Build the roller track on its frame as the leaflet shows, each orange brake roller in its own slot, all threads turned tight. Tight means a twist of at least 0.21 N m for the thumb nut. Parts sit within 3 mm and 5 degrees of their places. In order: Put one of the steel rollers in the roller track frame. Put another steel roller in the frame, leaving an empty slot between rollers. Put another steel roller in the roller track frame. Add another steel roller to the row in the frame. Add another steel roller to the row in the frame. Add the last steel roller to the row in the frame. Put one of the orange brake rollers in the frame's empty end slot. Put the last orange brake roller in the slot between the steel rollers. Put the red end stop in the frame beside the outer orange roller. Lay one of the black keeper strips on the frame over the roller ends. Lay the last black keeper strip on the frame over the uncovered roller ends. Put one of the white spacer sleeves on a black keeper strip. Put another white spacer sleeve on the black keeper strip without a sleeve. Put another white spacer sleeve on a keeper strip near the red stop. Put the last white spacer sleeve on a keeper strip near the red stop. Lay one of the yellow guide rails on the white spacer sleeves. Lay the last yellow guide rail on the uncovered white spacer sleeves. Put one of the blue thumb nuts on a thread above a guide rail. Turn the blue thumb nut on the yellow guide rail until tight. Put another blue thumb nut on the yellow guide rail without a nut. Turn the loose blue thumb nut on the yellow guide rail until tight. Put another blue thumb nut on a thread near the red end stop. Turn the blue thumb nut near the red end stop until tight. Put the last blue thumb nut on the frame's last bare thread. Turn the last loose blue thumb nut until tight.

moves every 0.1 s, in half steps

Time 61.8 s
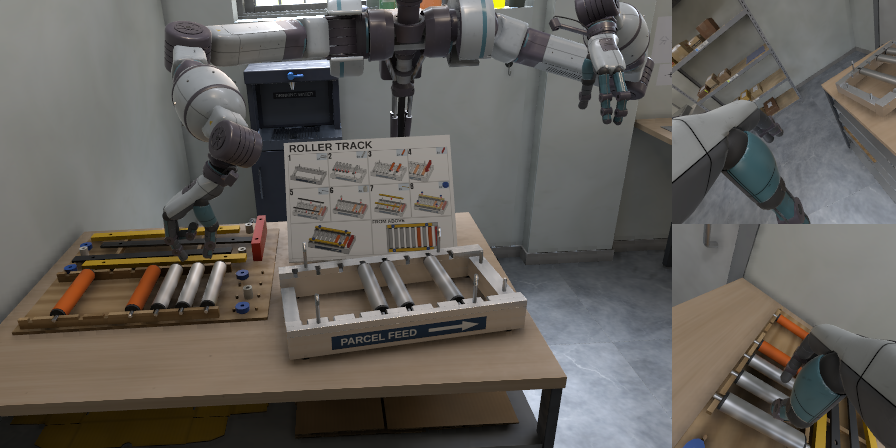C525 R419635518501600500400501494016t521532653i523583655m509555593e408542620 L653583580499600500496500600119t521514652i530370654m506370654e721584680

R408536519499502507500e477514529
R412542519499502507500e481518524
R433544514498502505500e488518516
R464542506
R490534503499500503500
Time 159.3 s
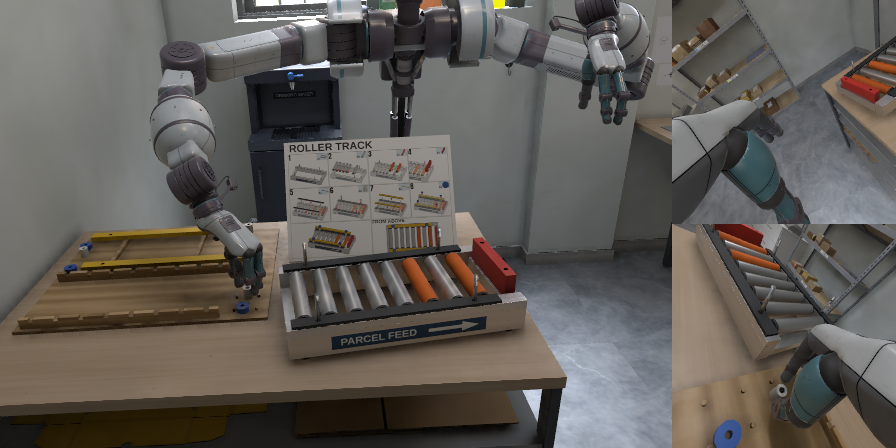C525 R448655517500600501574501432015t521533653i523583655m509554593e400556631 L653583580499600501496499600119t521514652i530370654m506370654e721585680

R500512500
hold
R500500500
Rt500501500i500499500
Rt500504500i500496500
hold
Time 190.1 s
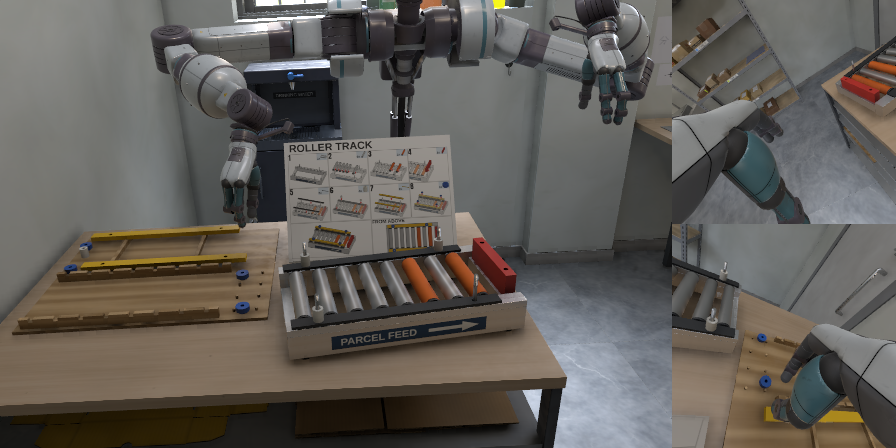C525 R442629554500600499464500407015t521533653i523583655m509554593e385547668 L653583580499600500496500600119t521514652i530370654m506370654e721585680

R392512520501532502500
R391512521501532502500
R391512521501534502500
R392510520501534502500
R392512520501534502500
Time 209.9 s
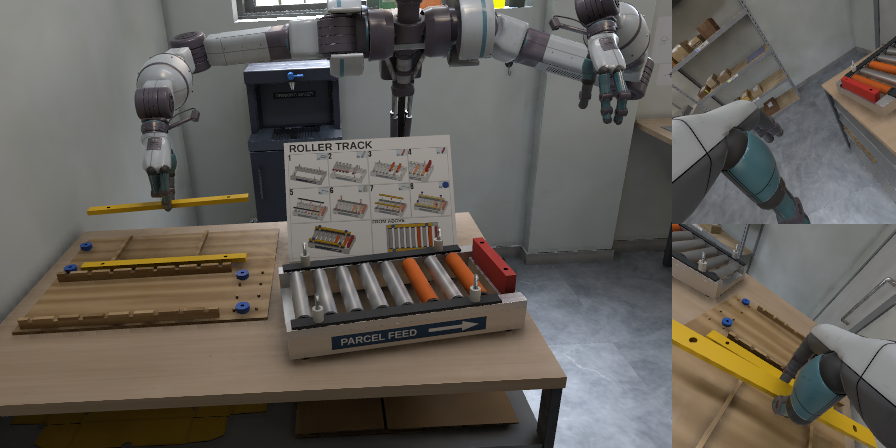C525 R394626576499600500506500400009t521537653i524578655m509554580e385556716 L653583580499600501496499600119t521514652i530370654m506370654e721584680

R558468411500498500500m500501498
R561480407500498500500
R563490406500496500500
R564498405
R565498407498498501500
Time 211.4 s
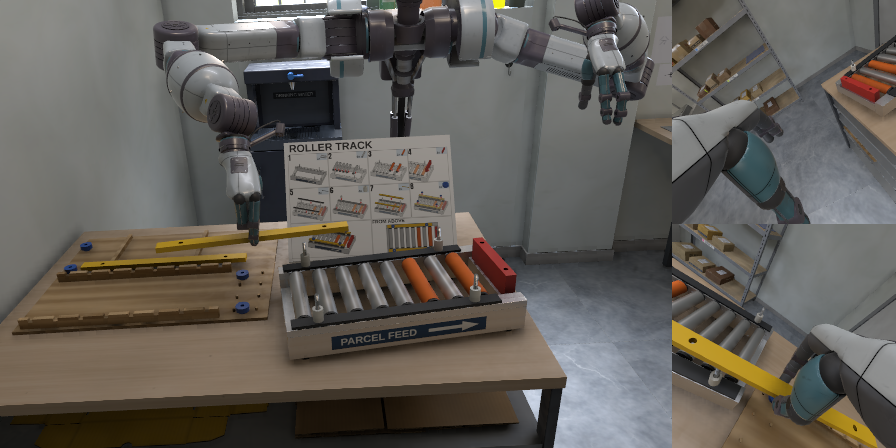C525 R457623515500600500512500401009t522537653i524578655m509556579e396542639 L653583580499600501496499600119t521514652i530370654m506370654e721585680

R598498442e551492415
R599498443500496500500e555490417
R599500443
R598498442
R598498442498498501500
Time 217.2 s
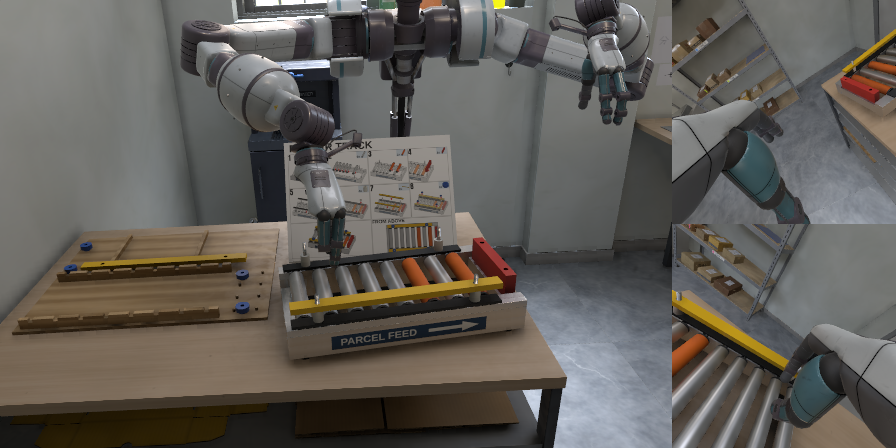C525 R494624493499600499515499401016t522532653i523583655m509554593e420540607 L653583580499600501496499600119t521514652i530370654m506370654e721585680

R404500558e429502574
R402502558502502499500e434504575
R403498556502504499500e437502580
R404500558e441504580
R404502558500502500500e445506583
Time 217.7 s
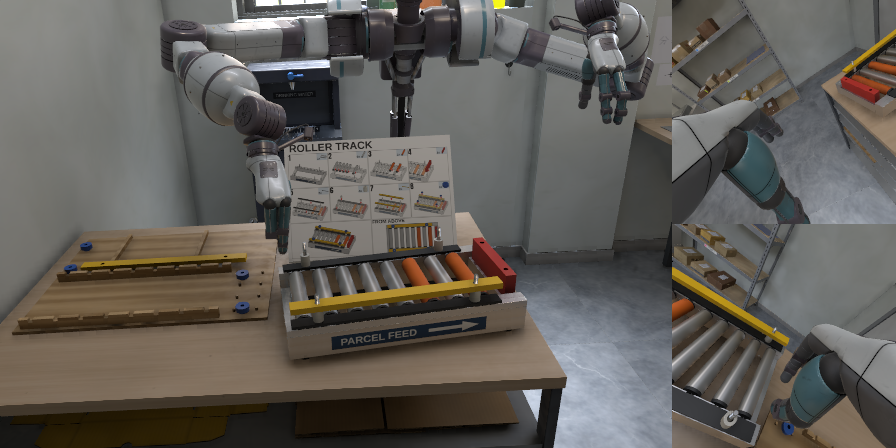C525 R468623508499600498512499401016t522532653i523583655m509554593e402541628 L653583580499600500496500600119t521514652i530370654m506370654e721585680

R404506558500502500500
R406506557500504500500
R404516558
R406518557502502499500
R406522557500502500500
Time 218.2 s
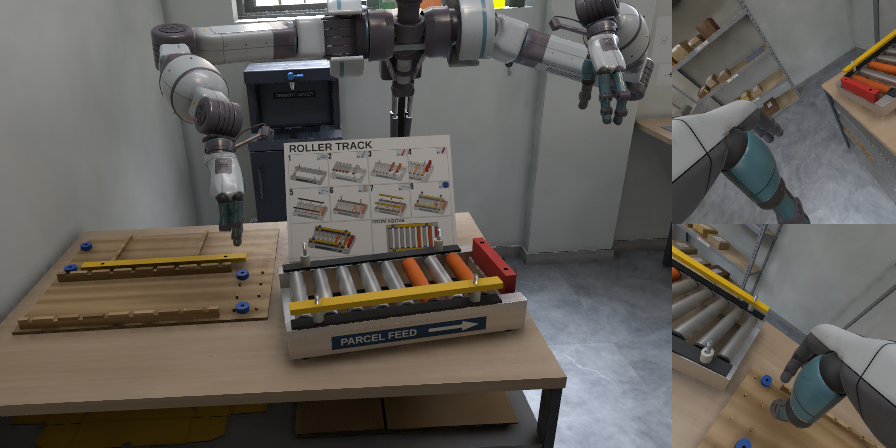C525 R443626524499600498510498401016t522532653i523583655m509554593e390545651 L653583580499600500496500600119t521514652i530370654m506370654e721585680

R407526556500504500500
R407528556
R407528556500502500500
R405528555500502500500
R406528554499504498500
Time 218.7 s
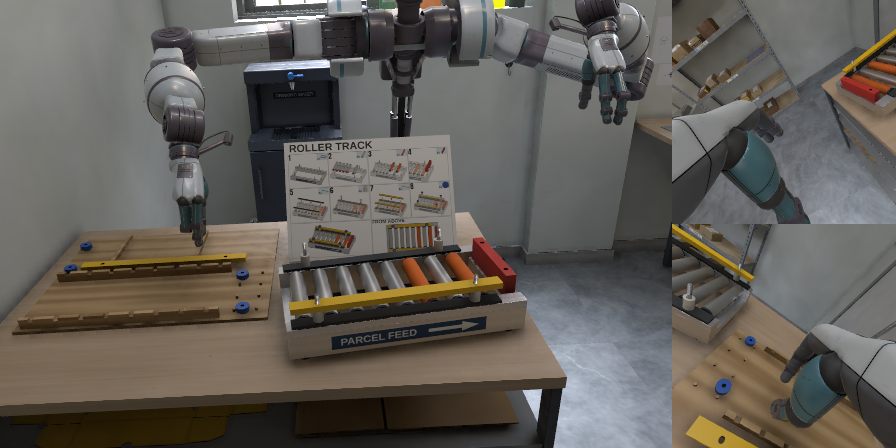C525 R418633539499600497508498400016t522532653i523583655m509554593e384549672 L653583580499600500496500600119t521514652i530370654m506370654e721585680

R407528556
R407528556500502500500
R411532554500502500500
R421536548500504500500
R448542531
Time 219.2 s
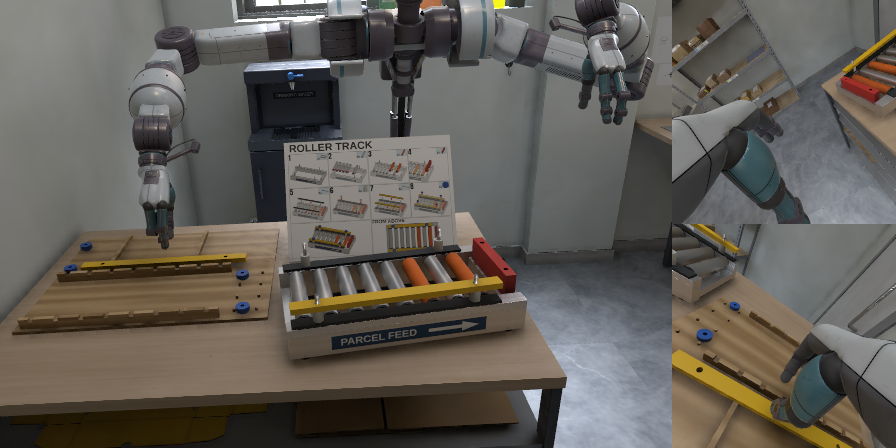C525 R395641553500600497505497400016t522532653i523583655m509554593e383550687 L653583580499600500496500600119t521514652i530370654m506370654e721585680

R477542513
R496528502
R499510498
hold
hold
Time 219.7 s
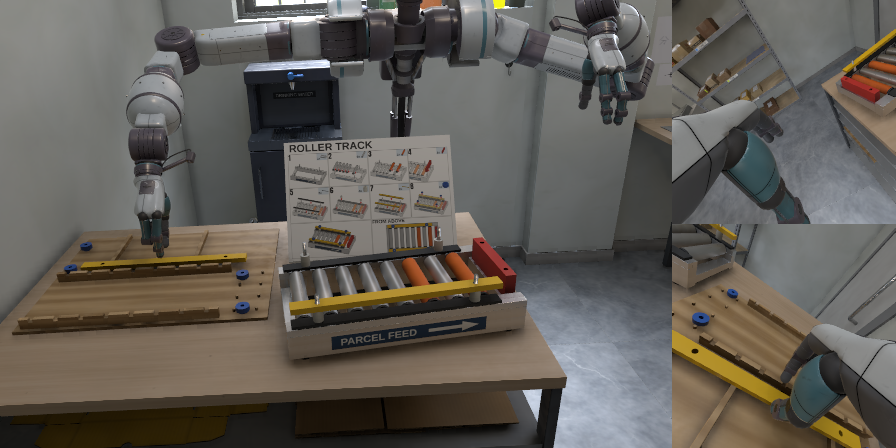C525 R392647554500600497505497400016t522532653i523583655m509554593e383550687 L653583580499600501496499600119t521514652i530370654m506370654e721585680

R500512500498500501500
R502526499
R502530499
R501526497
R500522500498500501500
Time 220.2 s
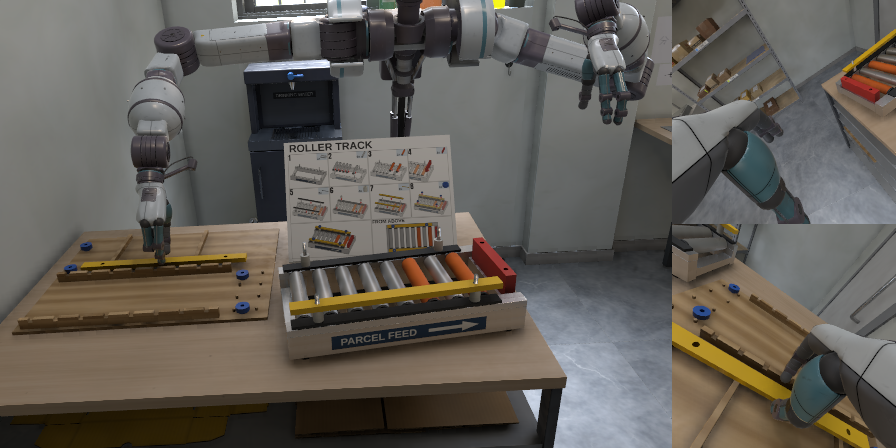C525 R392652554500600496505497400016t522532653i523583655m509554593e383551685 L653583580499600501496499600119t521514652i530370654m506370654e721585680

R500520500
R498514501i499502500
hold
R499504498i499504500
Rt500502500i500500501
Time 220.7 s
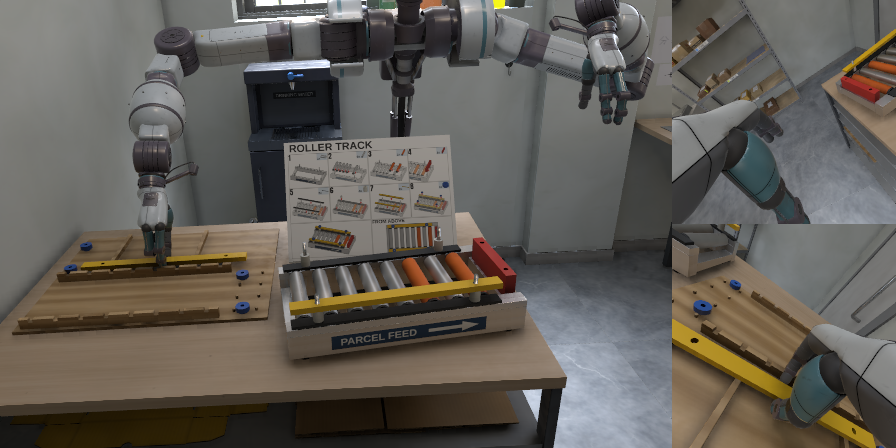C525 R392655554499600496505496400015t522532653i523580654m509554593e383551684 L653583580499600501496499600119t521514652i530370654m506370654e721585680

Rt499506500i500497501
hold
Rt500502500i500499500
Rt501504498i501494498
Rt501509498i502490497m500500496
R500498500t501512497i502487496
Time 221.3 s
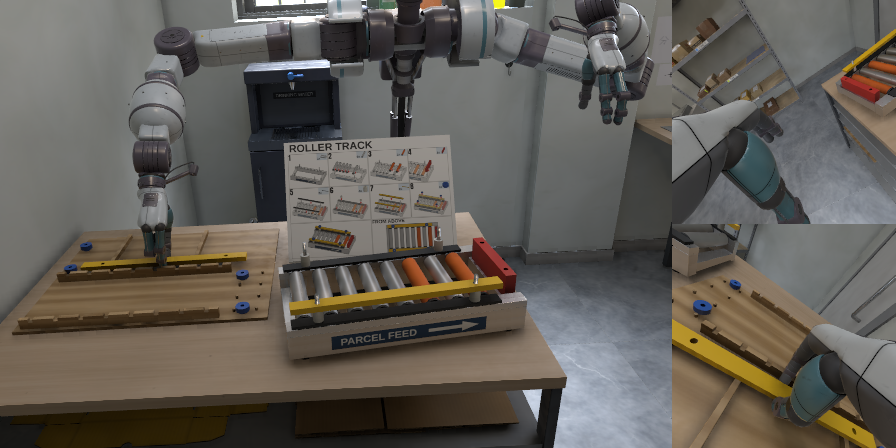C525 R392655554499600496505496400010t521535653i524577655m509554592e383551684 L653583580499600501496499600119t521514652i530370654m506370654e721585680

R500482500m500500496
R500460500t501512497m500500496
R500432500m500500496
R503408501502500499500m500500496
R504396500m500500496
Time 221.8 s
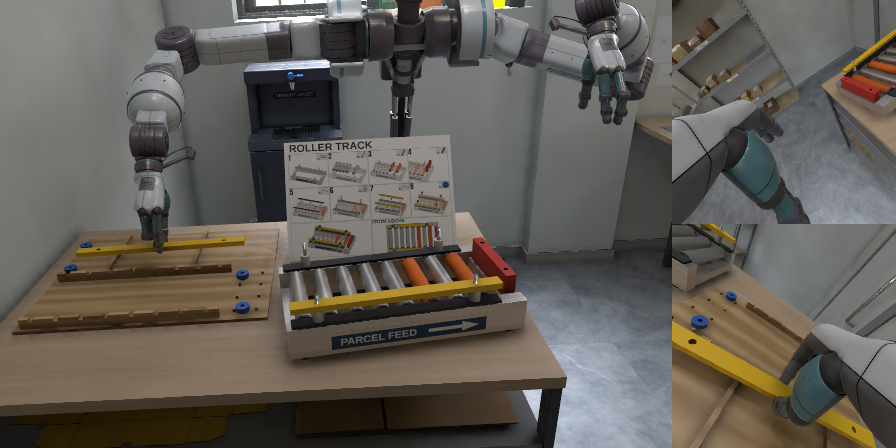C525 R392642554499600496505496400009t521536653i523577655m509555585e382550689 L653583580499600501496499600119t521514652i530370654m506370654e721585680

R511396496
R538416490502498499500m500500496
R571440484
R597468476500496500500
R607488475500496500500t502512497m500501498
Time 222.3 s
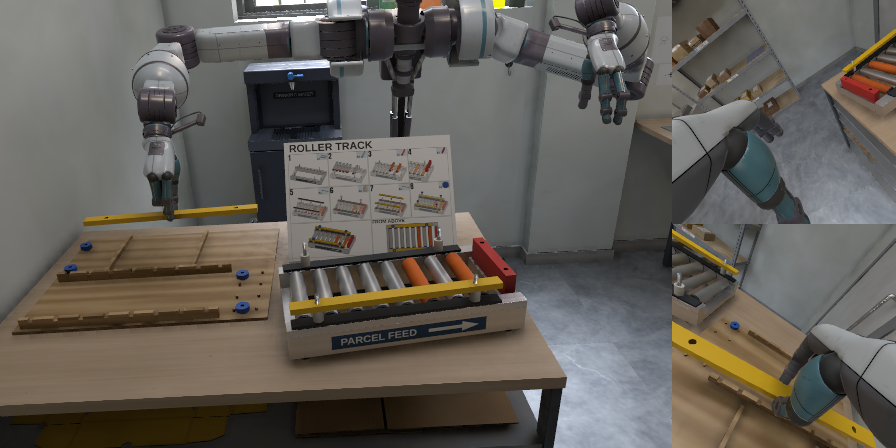C525 R405623551499600496506496400009t521536653i523577655m509555580e382549689 L653583580499600501496499600119t521514652i530370654m506370654e721585680

R608500477
R607500475502498499500
R608498477502496499500
R608498477500496500500
R608498477500496500500e508494436
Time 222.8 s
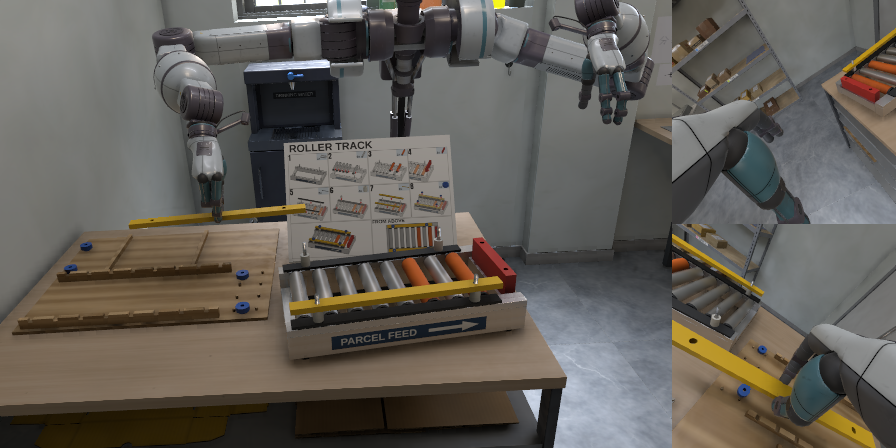C525 R433623545499600497509497400010t522536653i523577655m509556578e384549675 L653583580499600501496499600119t521514652i530370654m506370654e721584680

R610498476499496498500
R615494473499496498500
R615498476500496500500
R608500477
R609498479500496500500
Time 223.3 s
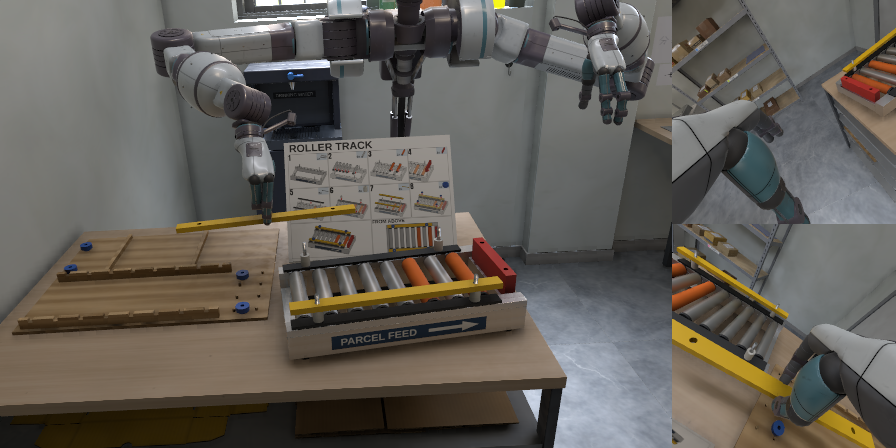C525 R462622538500600497511497401010t522536653i523577655m509556578e389548656 L653583580499600501496499600119t521514652i530370654m506370654e721584680

R607498478e535496414
R608498477500496500500e540492412
R610496476e543494412
R608500477500496500500e547500415
R608498477e553500414
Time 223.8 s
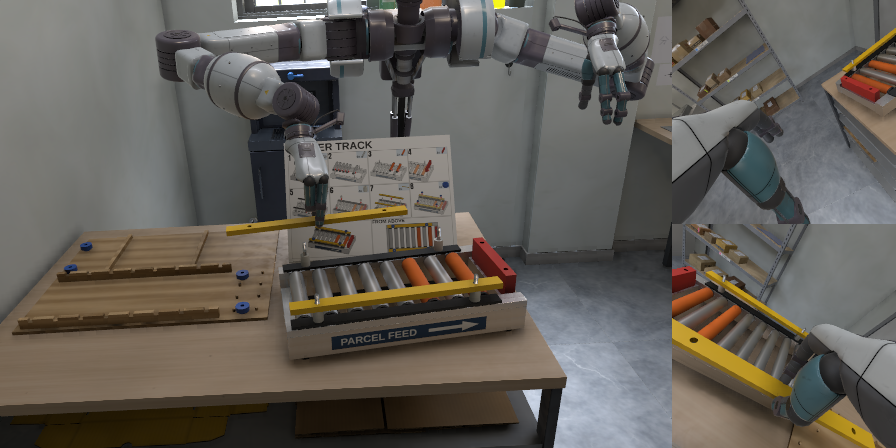C525 R491622532500600497515497401010t522536653i523577655m509556578e399547633 L653583580499600501496499600119t521514652i530370654m506370654e721585680

R607496478e557498416
R605498479500498500500e559502420
R596498479499496498500e557502430
R567514486
R535526492498498501500
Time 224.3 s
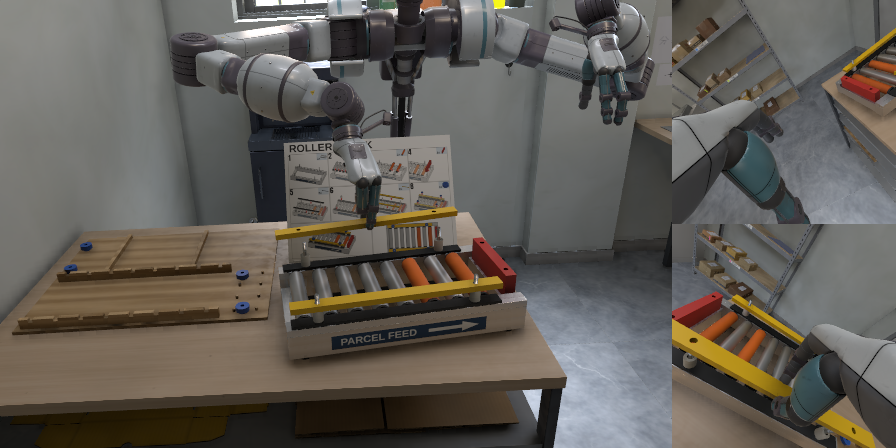C525 R516623527500600497517497401010t522536653i523577655m509556578e413548613 L654583580499600501496499600119t521514652i530370654m506370654e721584680

R511522499
hold
R498498501499500498500
hold
hold
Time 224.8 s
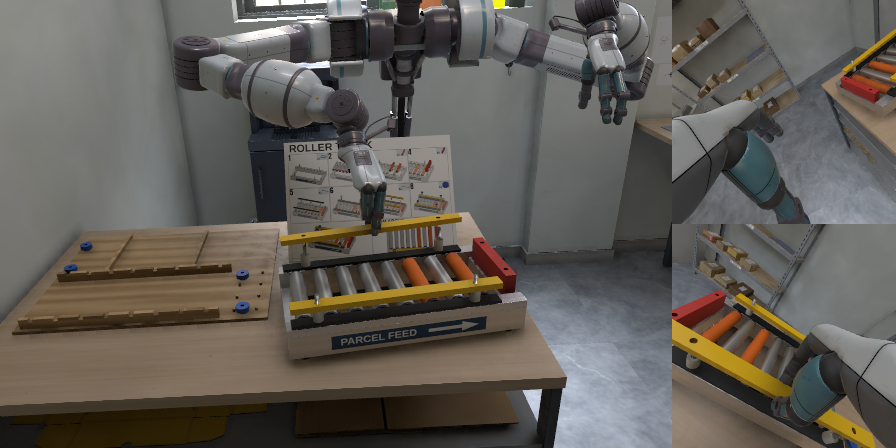C525 R517626526500600496517496402010t522536653i523577655m509556578e414549612 L653583580499600501496499600119t521514652i530370654m506370654e721585680

R501502497500504500500
R501504497500506500500
R501506497
R499508498
R500512500
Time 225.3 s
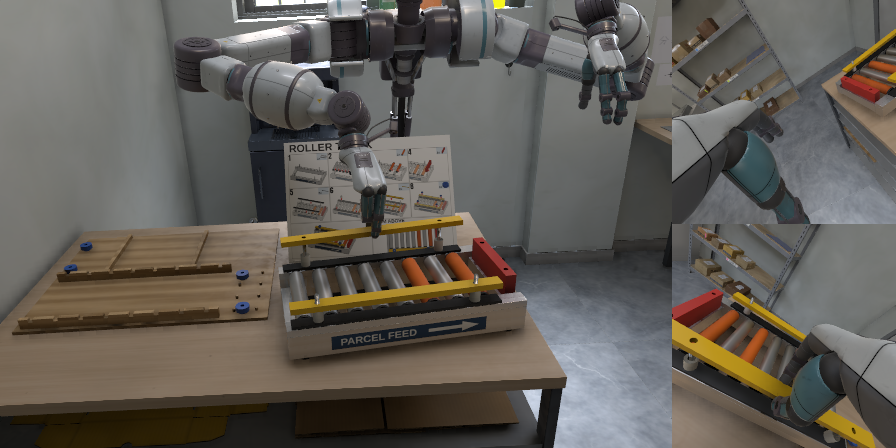C525 R518627526500600496514496401010t522536653i523577655m509556578e415550611 L653583580499600501496499600119t521514652i530370654m506370654e721585680

R500514500
R500508500
hold
hold
R500512500
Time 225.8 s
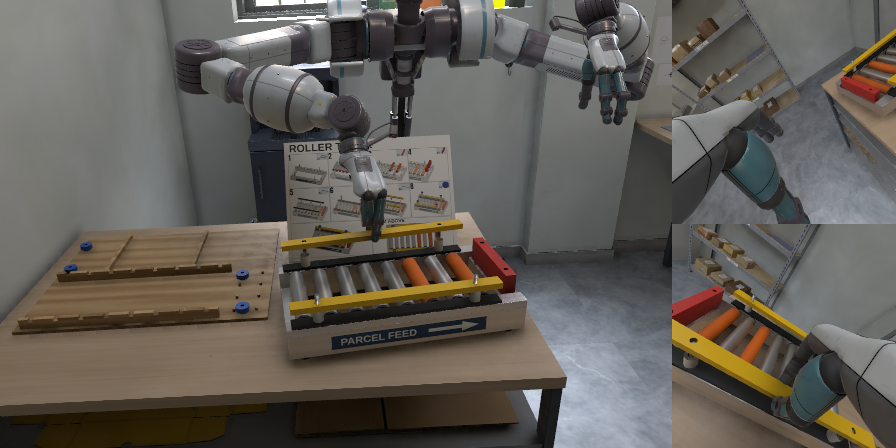C525 R518629526500600496515496401010t522536653i523577655m509556578e415551611 L653583580499600501496499600119t521514652i530370654m506370654e721585680

R500526500
R500530500
R500522500e504504498
R500510500
hold
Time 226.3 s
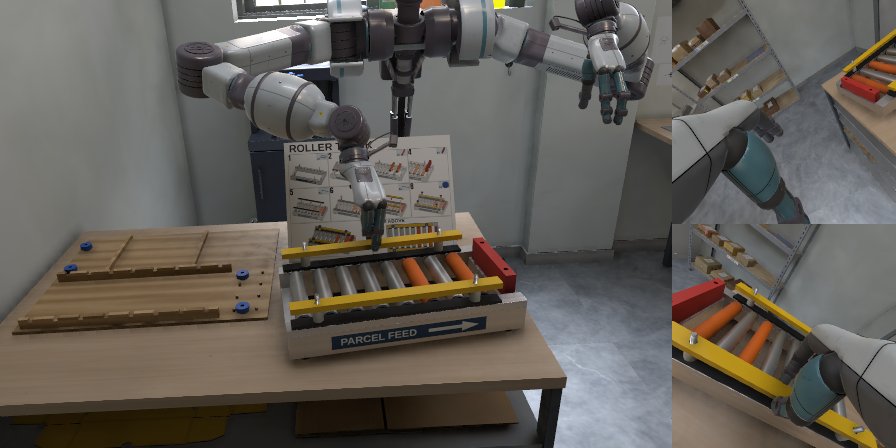C525 R518634526500600496514496401010t522536653i523577655m509556578e416553611 L653583580499600500496500600119t521514652i530370654m506370654e721584680

hold
R500500500
R500500500t502509498i501491498
Rt500503499i500497499
Rt500499500i500501500
hold
R500500500t500499500
Ri500501500
Rt500497500i499503500
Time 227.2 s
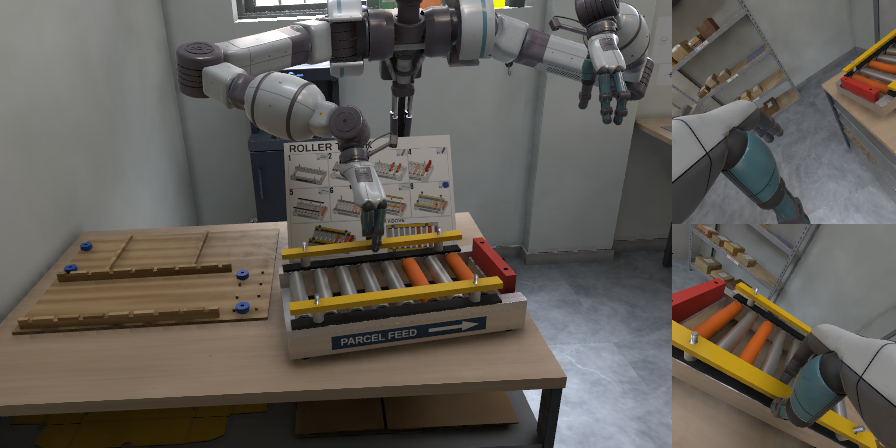C525 R518635526500600496514496401013t521534653i523579655m509556578e416553611 L653583580499600501496499600119t521514652i530370654m506370654e721585680

Rt500496500i499504500
Rm500500501
Rt500499500i500502500m500499507
R500498500t500501500m500498509
R500488500i500501500m500498509
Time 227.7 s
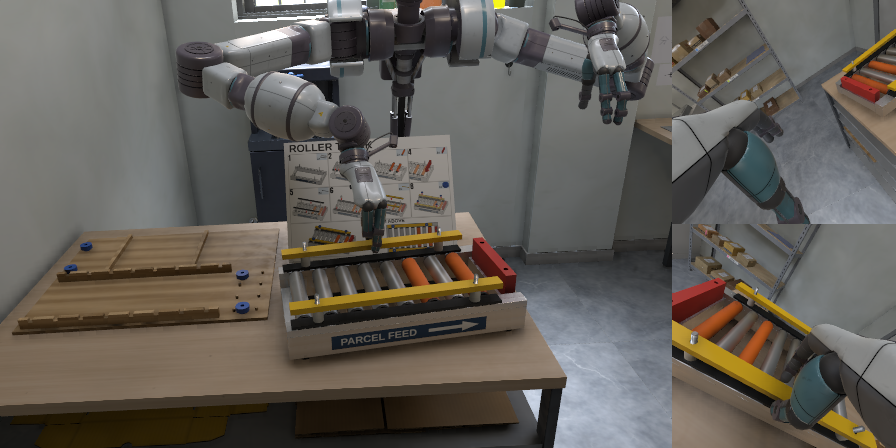C525 R518635526500600496514496401018t521531653i523584655m509554584e416553611 L653583580499600501496499600119t521514652i530370654m506370654e721585680

R500476500m500498505
R500462500m499500503
R500454500m499500503
R500456500
R501468502m500501502e500478500
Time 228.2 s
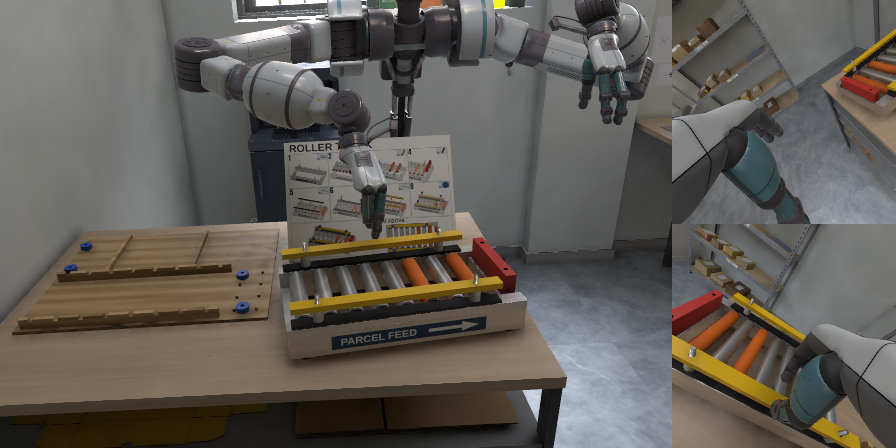C525 R518625526501600496514496401017t521531653i523584655m508553591e415550612 L653583580499600501496499600119t521514652i530370654m506370654e721585680

R500482500m500501502e503484496
hold
Rm500501501
hold
hold
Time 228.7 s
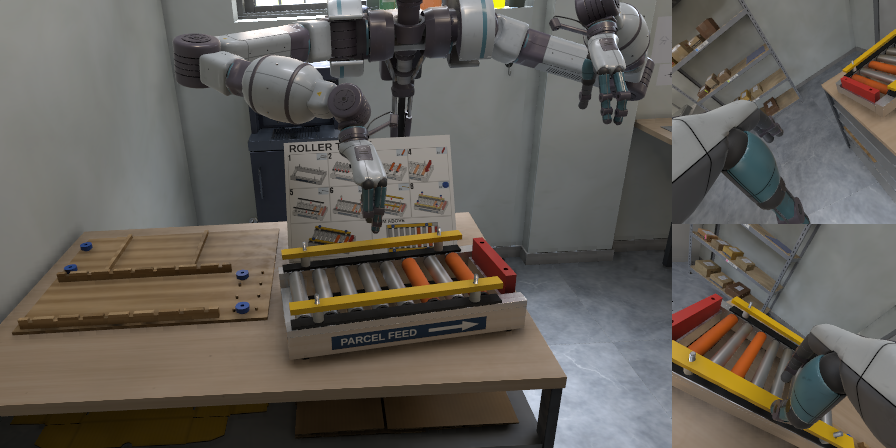C525 R518623526500600496514496401017t521531653i523584655m508554593e415548612 L653583580499600501496499600119t521514652i530370654m506370654e721585680

hold
Rt500499500i500502500m500500501
Rt500490502i500513502m499501510
Rt500474502i503528502m498516540
Rt500464500i507534500m498550556
Rt500466497i510530497m500565547
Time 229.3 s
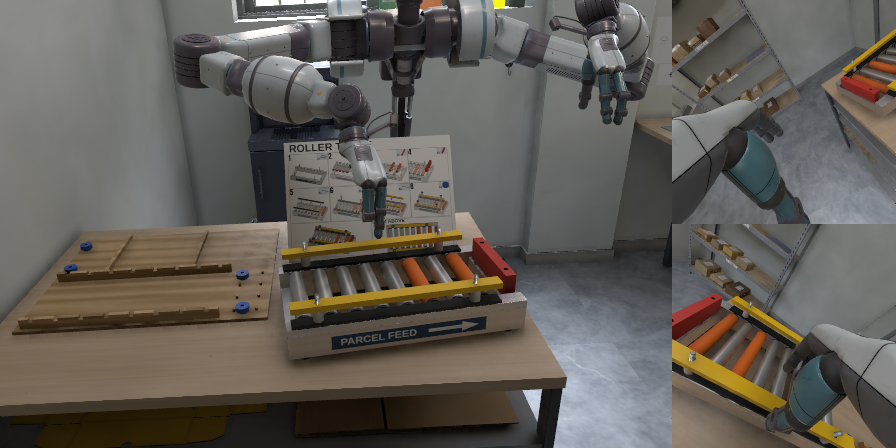C525 R518623526500600496514496401064t521507656i526612657m507571635e415548611 L653583580499600501496499600119t521514652i530370654m506370654e721585680

Rt500479496i508518496m502552519
Rm503531503
Rm502514499
hold
hold
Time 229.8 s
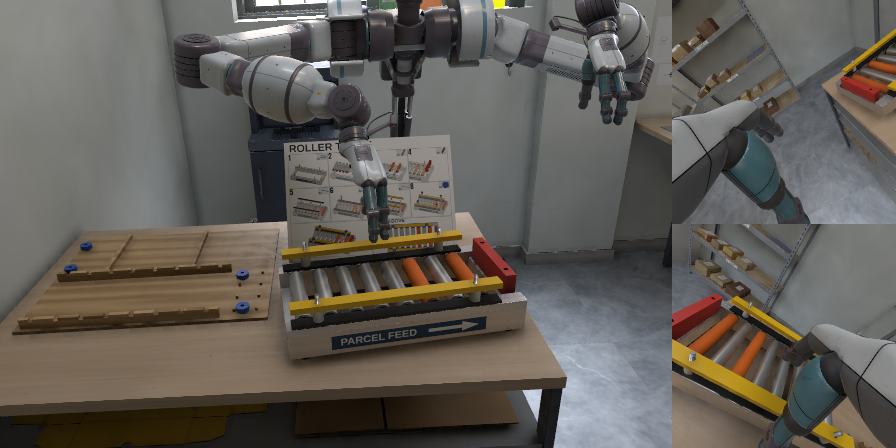C525 R518623526500600496514496401119t521486652i533626655m509630655e415548611 L653583580499600501496499600119t521514652i530370654m506370654e721585680

Rm500501500
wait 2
R481500494t500506502i500501500m500499500
R461500487502502499500t500509502i500497500m500496500
R436500478t500512501i500494500m500492500
R417500473502502499500t500511500i500491500m500490500e470496537
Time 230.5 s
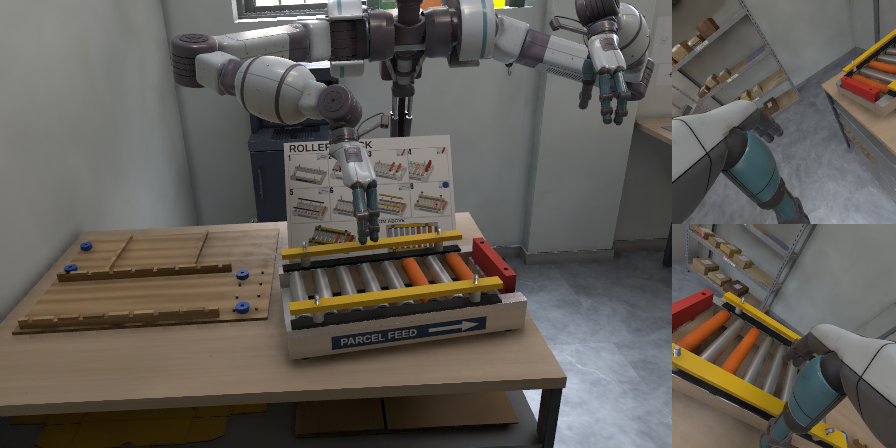C525 R510623523501600497514497401108t521496654i533622655m509626655e412548615 L654583580499600501496499600119t521514652i530370654m506370654e721585680

R403500469502504499500t500509500i500491500m500489500e466492542
R400498468502504499500t500509500i500490500m500490500e469494540
R400504468502504499500t500510500i500490500m500490500e472500536
R398498465500506500500t500510500i500490500m500489500e475498534
R397502466500506500500t500510500i500490500m500489500e480500529
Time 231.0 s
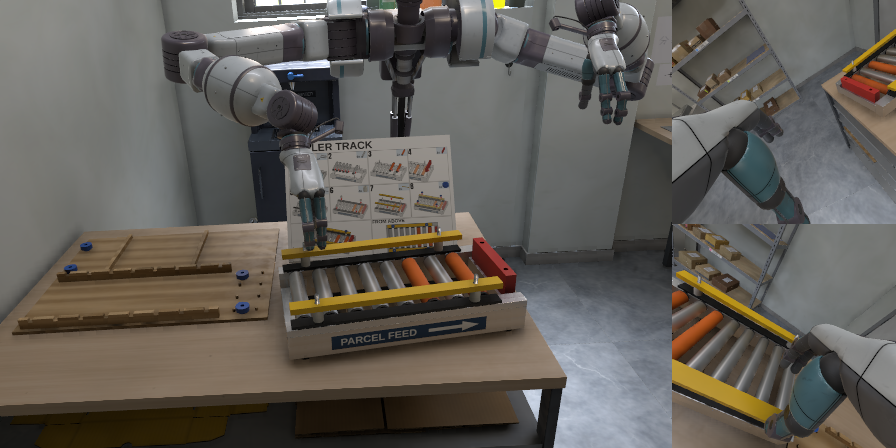C525 R484623515501600499510499400076t521511654i533607655m509609655e404547625 L653583580499600501496499600119t521514652i530370654m506370654e721585680

R398498465500504500500t500509500i500490500m500489500e481498528
R398500467500504500500t500508500i500490500m500489500e484500525
R400500468500504500500t500508500i500489500m500489500e487500521
R402504467500506500500t500508500i500489500m500489500e490502515
R407512469t500509500i500494500m500495500e495504507
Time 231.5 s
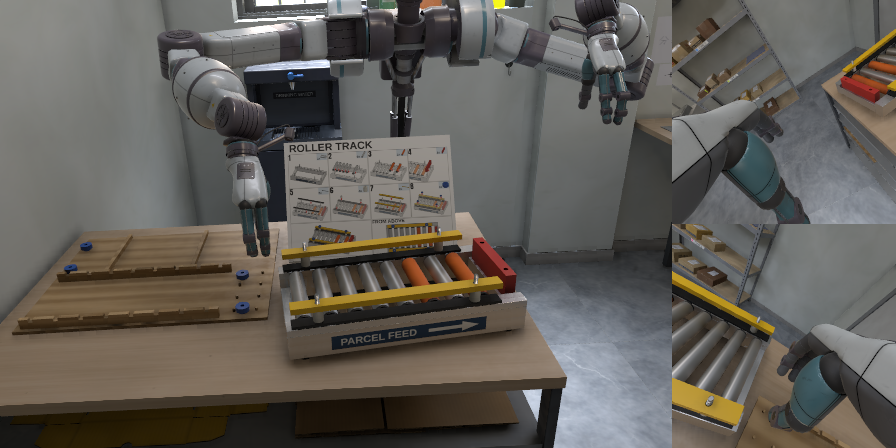C525 R457624506501600500506500400046t521524654i533590655m509591655e400547631 L653583580499600500496500600119t521514652i530370654m506370654e721585680

R433532478500502500500t500503500i500496500m500495500
R461550487500502500500t500504500
R485564497t500502499i500497499m500497499
R496560497i500499500m500499500
R502560499t500501500
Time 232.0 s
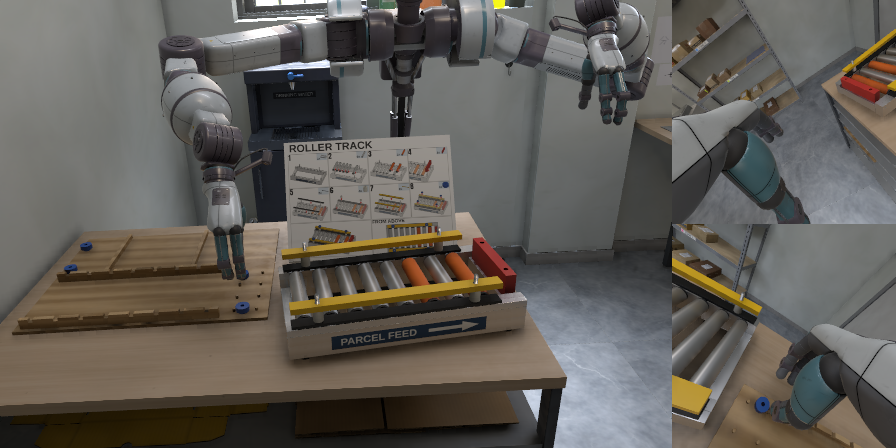C525 R447636503502600501505500400035t521530653i533585655m509586654e401551631 L653583580499600501496499600119t521514652i530370654m506370654e721585680

R500560500e508516489
R498554501
R500544500
R501526502
R500508500
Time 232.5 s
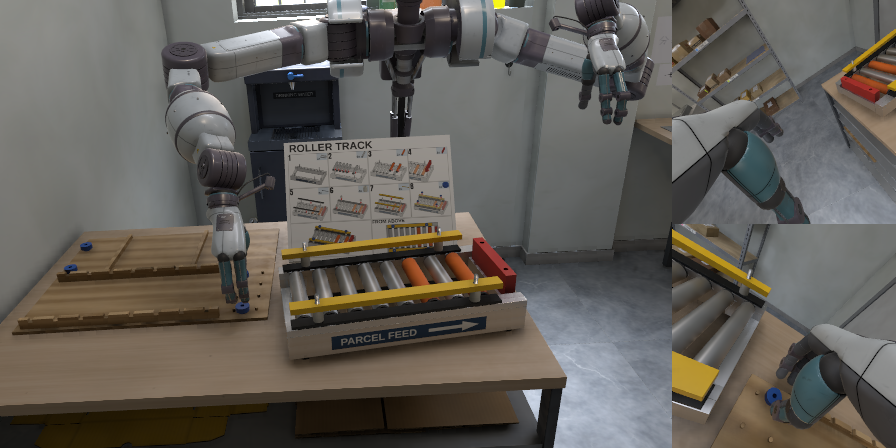C525 R447649503502600500505500400035t521530653i533585655m509586655e402556628 L653583580499600501496499600119t521514652i530370654m506370654e721585680

hold
hold
R500514500
R500526500500502500500
R500532500
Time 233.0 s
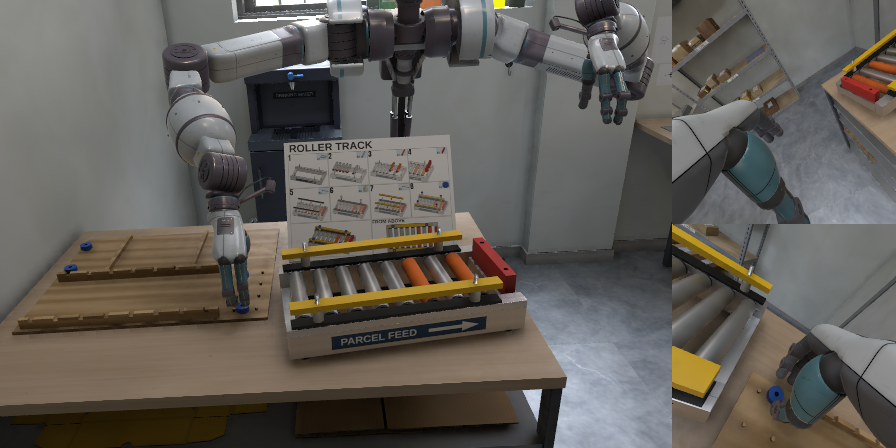C525 R447652503502600500504500400035t521531653i533585655m509586655e403557628 L653583580499600501496499600119t521514652i530370654m506370654e721585680

R501528497
R500526500
R500522500
hold
R500502500
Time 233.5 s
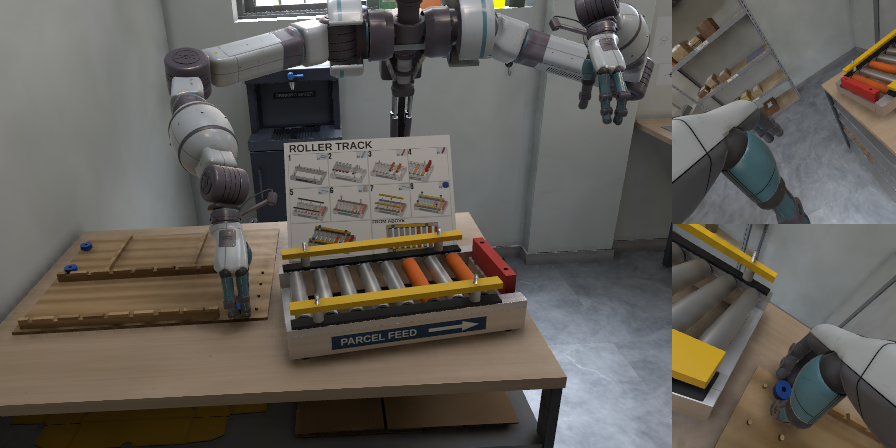C525 R447657503502600500504500400035t521531653i533585655m509586655e404559627 L653583580499600501496499600119t521514652i530370654m506370654e721585680

Rt500502500i500497500m500498500
Rt500506500i500493500m500495500
Rm500495500
Rt500505500i500493500m500495500
Rt500505500i500493500m500495500
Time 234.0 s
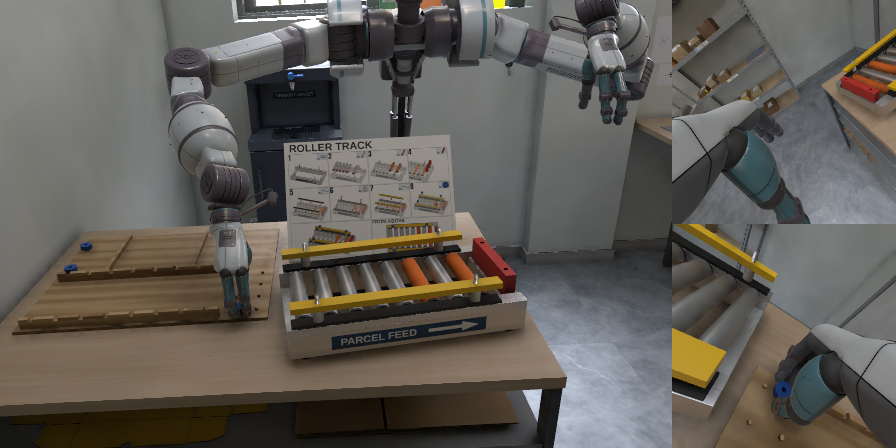C525 R447657503502600500504500400024t521535654i533579655m509581655e404559627 L653583580499600501496499600119t521514652i530370654m506370654e721585680

Rt500500499i500498500m500494500
Rt500503499i500496499m500499499
R500502500t501509498i499495498m500498499
Rt501512497i499494498m500498498
hold
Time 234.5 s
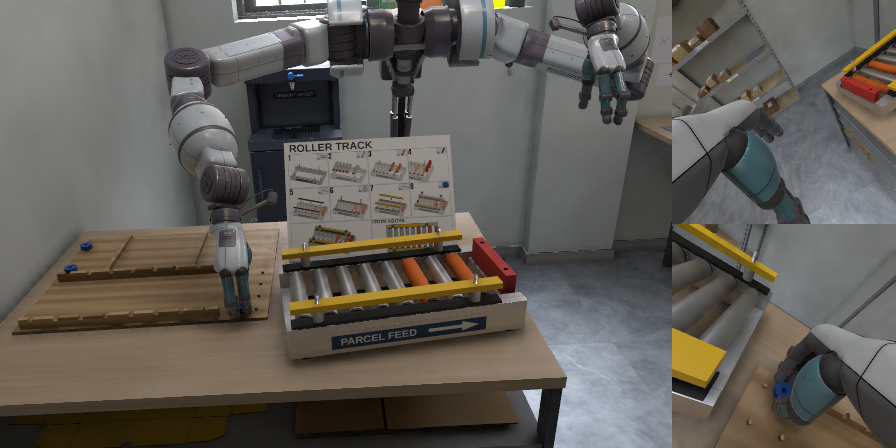C525 R447657503502600500504500400021t521536653i534576655m509578655e404559627 L653583580499600501496499600119t521514652i530370654m506370654e721585680

R500498500
R500484500t502509498m500496499e498488501
R500464500e494480506
R500438500e490474510
R501422502e489472513
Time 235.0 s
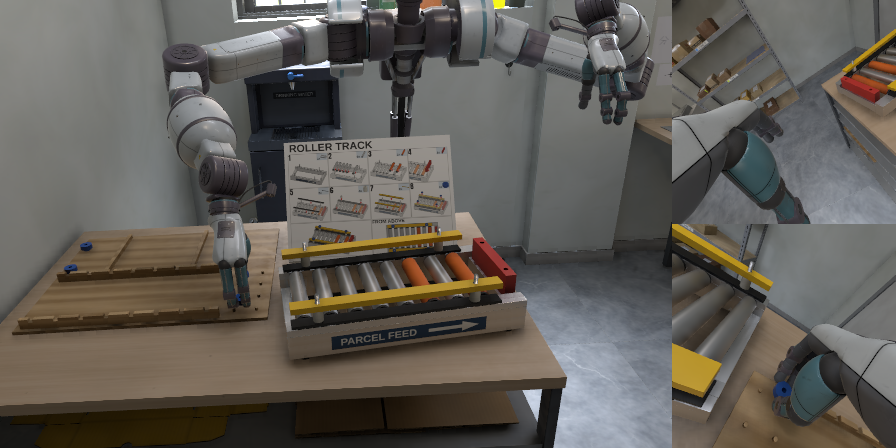C525 R447651503501600500504500400021t521536653i534577655m509578655e402556628 L653583580499600501496499600119t521514652i530370654m506370654e721585680

R502404499e488466516
R504400500500498500500t502511498i499493498m499496498e490466515
R514408508503494501500t502513497i499492498m499495498e490470515
R535414517502490499500e490474515
R560444531502486499500e492482511
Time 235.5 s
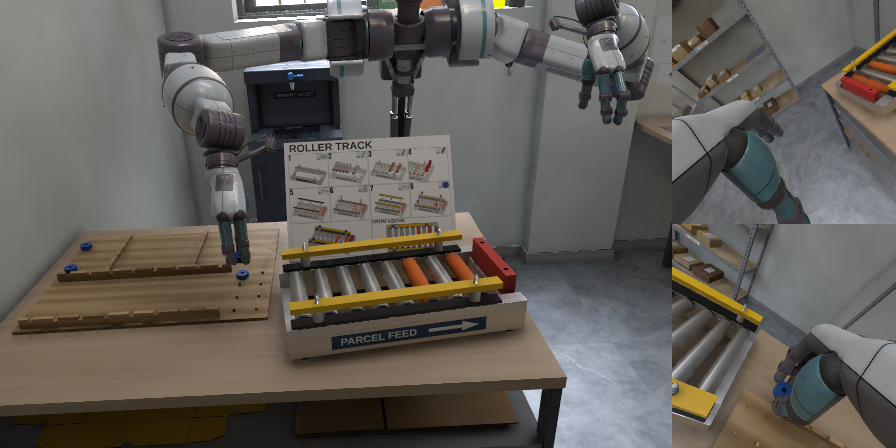C525 R451626505501600500508500400020t521536653i534576655m509578654e399548632 L653583580499600501496499600119t521514652i530370654m506370654e721585680

R578472542500480500500e494490510
R588488548500476500500e497496506
R591492548502476499500e500498500
R588496548502478499500e503498494
R579500541502480499500e503498494
